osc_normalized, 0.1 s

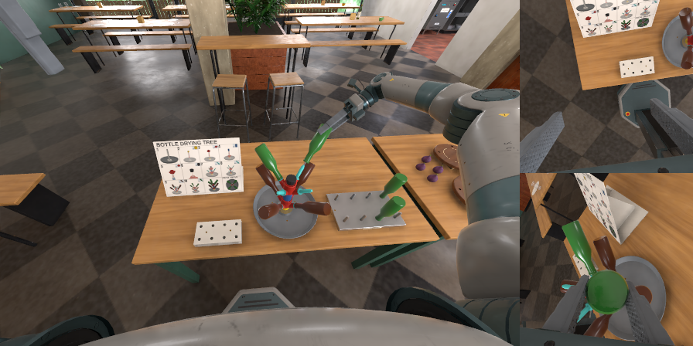R 705 -308 368, -17 75 -65, 49 -50 -71, 52. L 447 357 724, 0 0 -100, 0 -100 0, 128. Base. Camera 132 -6 819, 64 -5 -77, -7 -100 0

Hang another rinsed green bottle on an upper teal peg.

[-0.005, 0.009, -0.015, 0.000, 0.000, 0.000, 0.41, 0.003, -0.001, -0.001, 0.000, 0.000, 0.000, -1.00, 0.000, 0.000, 0.000]
